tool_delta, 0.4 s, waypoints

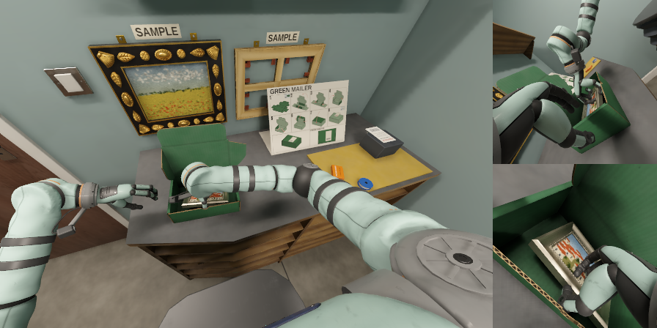R -131 533 292, 6 96 -27, -20 27 94, 10, tips 17 22 92, 15 52 90, 5 38 53. L -292 452 250, 40 90 18, -82 44 -36, 44, tips 13 -11 105, 18 -67 105, 4 -68 105. Base. Head -18 44. Camera 566, 2 74 67, 100 -2 0

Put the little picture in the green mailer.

R499507522500500500490t499512495i502491496m500500500 L500500500500500500501t500500500i500500500m500500500 B500500500
